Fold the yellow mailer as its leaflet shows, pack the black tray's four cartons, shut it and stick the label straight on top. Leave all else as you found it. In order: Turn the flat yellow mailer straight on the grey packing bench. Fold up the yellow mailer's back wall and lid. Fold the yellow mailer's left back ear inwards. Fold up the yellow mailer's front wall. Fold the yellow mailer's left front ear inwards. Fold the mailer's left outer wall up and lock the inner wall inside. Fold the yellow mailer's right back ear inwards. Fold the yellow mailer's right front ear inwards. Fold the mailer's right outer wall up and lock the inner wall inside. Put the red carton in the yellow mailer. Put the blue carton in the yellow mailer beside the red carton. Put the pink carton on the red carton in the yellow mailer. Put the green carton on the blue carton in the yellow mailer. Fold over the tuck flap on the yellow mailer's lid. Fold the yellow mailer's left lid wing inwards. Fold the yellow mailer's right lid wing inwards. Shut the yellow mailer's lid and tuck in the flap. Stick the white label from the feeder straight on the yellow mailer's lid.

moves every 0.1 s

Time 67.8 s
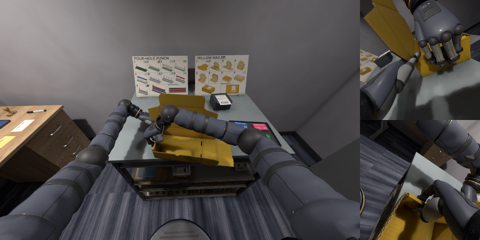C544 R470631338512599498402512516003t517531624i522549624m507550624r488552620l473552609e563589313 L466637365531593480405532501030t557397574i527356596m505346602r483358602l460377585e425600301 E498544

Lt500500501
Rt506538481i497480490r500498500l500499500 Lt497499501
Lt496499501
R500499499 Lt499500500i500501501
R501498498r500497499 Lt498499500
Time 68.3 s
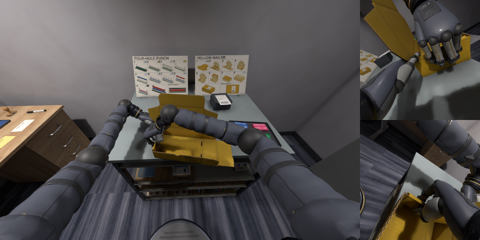C544 R470631338512599498402512515003t517531624i521549625m507550624r488551620l473551609e563589313 L466637365531593480405532501030t556396574i527357597m505346602r483358602l460377585e425600301 E498544

Lt501500500
R500499499 Lt499500500
Lt501501501
Lt496499501
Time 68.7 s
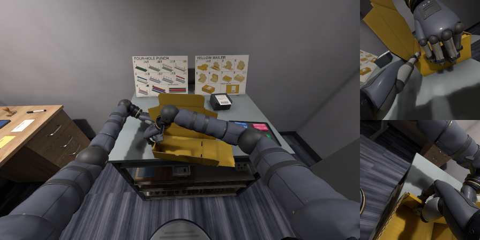C544 R470631338512599498402512515003t517531624i521549625m507550624r487550620l473551609e563589313 L466637365531593480405532501030t557396574i527357597m505346602r483358602l460377585e425600301 E498544

R501500499501500501500t506536483i498482490r501497499 Lt494499501
R503500499501500505500t505531487i498484492m497491495 L499502499498499504500t498500501
R505501499501499510500t505528488i498486493m497492495r501498499 L498505498496498509500
R506502499502498513500t505526490i499487494m498494497 L497507498495498512500
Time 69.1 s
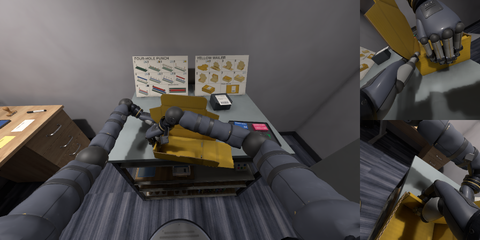C544 R471631337502600500401502514003t517531624i523549625m503550624r488550620l473551609e567592312 L466638365524594477403524499029t556395572i527357597m505346602r483358601l460377585e425600302 E498544

R506502500502497513500t505524491i498488494m501498499 L496508498496499513500
R504502500501498508500t504523492i496489495r500499499 L496508498498499509500
R502502500500500503500t503522493 Lt497501504i500499499
Rt504520493m501496498 Lt496502506
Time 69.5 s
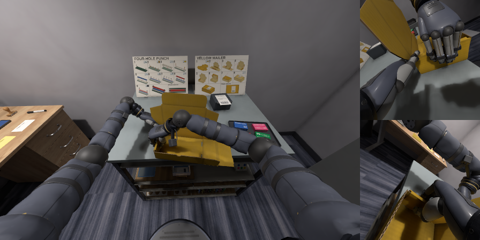C544 R471631337491600501401491512004t517532624i520551625m504551625r488551621l473552609e573596309 L465638364517595474401516497028t558395570i527356597m505346602r483358601l460377585e425599303 E498544

Lt496502507
Rt504519493 L499507500
Rt503515495i500490496r500498499 Lt495503508
Rt501506499i500496499m500499500r500499500 Lt496503508
Rt500499500i500501500m500501500r500501500l500501500 Lt495503508i500501501
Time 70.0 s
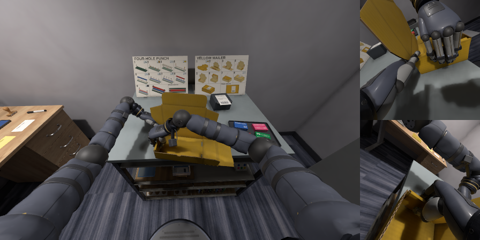C544 R471631337491600501401491512005t517531624i520551625m504551625r487552621l473552609e573596309 L465638364517595474401516497029t558395571i527356596m505346602r483358601l460377585e425599303 E498544

Rt500498500i499502500m500502500r500502500l500502500 Lt494502507
R501502501500500500500t500497500i499503500m500503500r500504500l500503500
Rt500496500i500504500m500504500r500504500l499504500 Lt493502508
Rt500493500i500517501m500514500r500510500l499512500 Lt493503508
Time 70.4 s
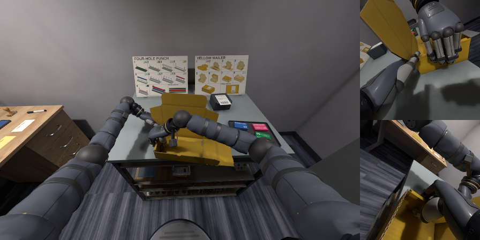C544 R472631337491600501401491512010t517529624i519554626m504554625r487555621l473554609e573596309 L465638364517595474401517497029t557396572i527357597m505346602r483358601l460377585e425599303 E498544

Rt499497500i501513499m500512500r500510501l500510500 Lt493503508
Rt499501500i501508499r500509501l500508500 Lt493503508
Rt499503500l501506500
R499499501 Lt493502507
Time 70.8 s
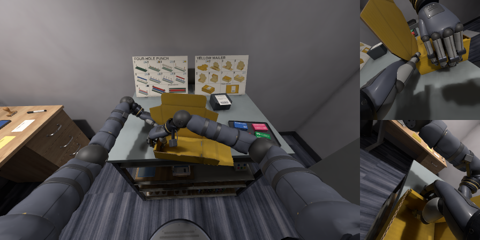C544 R472631337491600501401491512025t516526624i520566625m504567625r487566622l472566609e573596309 L465637364517595474401517497030t557397575i527357597m505346602r483358601l460377585e424599303 E498544

R499493501r500501500
R499484501l500501500
R499473502
R500466501 Lt492502507
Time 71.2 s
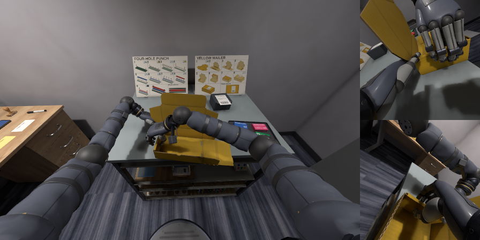C544 R471624337491600501401491512024t516527624i521566625m504567625r487567622l473569609e573593310 L465637364517595474401517497030t556397575i527357597m505346602r483358601l460377585e424598303 E498544

R502473497500503500500
R506486491500508501500 Lt492501506
R512495480501517503500
R517498469501524504500 Lt492501506
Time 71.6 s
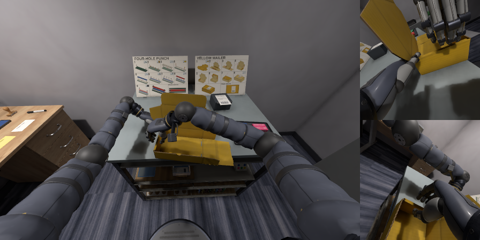C544 R474616333490599504404489525024t515527624i521566625m504567625r487567622l473569609e578591310 L465637364517595474402517497030t556397575i527357597m505346602r483358601l460377585e425598303 E498544

R517499460501525505500
R512500457501523504500 Lt491501506
R504504459500514503500
R497510464500505501500
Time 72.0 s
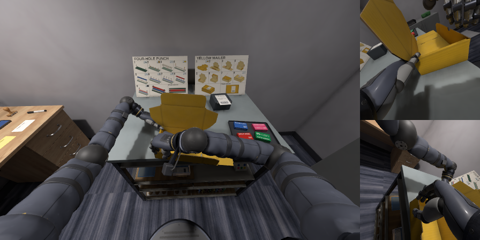C544 R479616317486598510416483552024t515527624i521566625m504567625r487567622l473569609e583600303 L464637364517595474402517497030t556396575i526357597m505346602r483358601l460377585e424599303 E498544

R496518477
R498523489e501511491
R499524499e505508492
R500521505e505506493 Lt492501505
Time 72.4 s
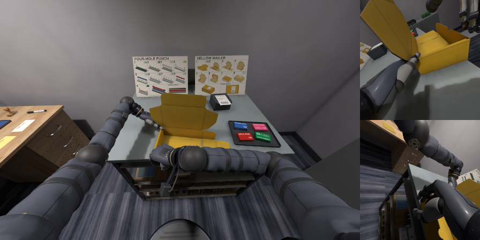C544 R478625308485598510417482553024t515527624i521566625m504567625r487567622l473569609e583605299 L465637364517595474402517497030t555396575i527357597m505346602r483358601l460377585e424599303 E498544

R501514510e505502496
R502506513
R502502511
R501501507499501500500 Lt491500505
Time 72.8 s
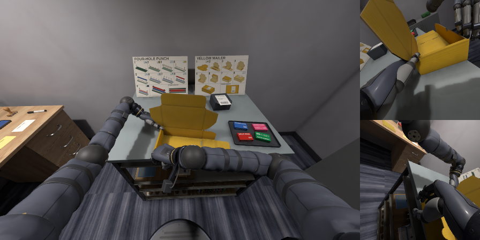C544 R479628312485598510417482553024t515527624i521566625m504567625r487567622l475568609e585605299 L465638364517595474401517497030t555396575i526357597m505346602r483358601l460377585e425599303 E498544

Rl496501500 Li500499499
hold
Rl494502501 Lt493501505i501500499
Rl494503501e497510493 Li501500500
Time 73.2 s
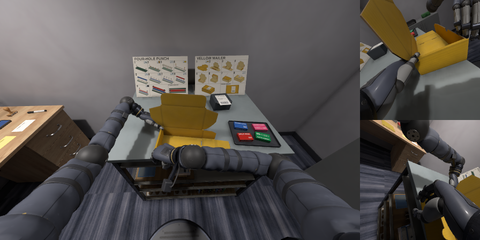C544 R479628312485598510417482553024t515527624i521566625m504567625r487567622l476567608e585605299 L465638364517595474402517497030t555396574i526356596m505346602r483358601l460377585e425599303 E498544

R500502504l494504501e493521485
Rl494504501e491526480 Li501500501
R500502504l493505501e489525479
Re487525478 Lt494501505i501500500
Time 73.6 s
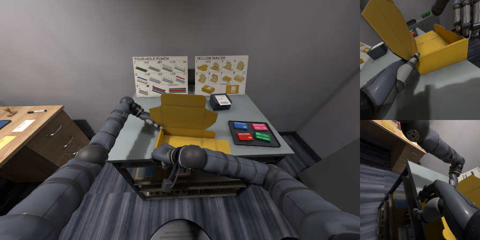C544 R479628312485598510417482553024t515527624i521566625m504567625r487567622l474567609e581615291 L464638364517595474401517497030t554396574i526356596m505346602r483358601l460377585e424599303 E498544

Rl493505500e490518484 Li501502502
Rl493505500
Rl493506500 Li501501500
Lt495502505i502500499
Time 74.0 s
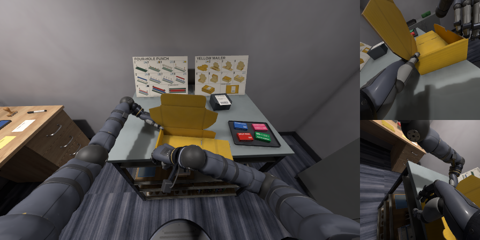C544 R479628312485598510417482553024t515527624i521566625m504567625r487567622l473567609e578620287 L464638365517595474402517497029t555396574i526357598m505346602r483358601l460377585e424599303 E498544

hold
Li502500500
R500497503 Li502500500
R500488501l493506500 Lt494501506
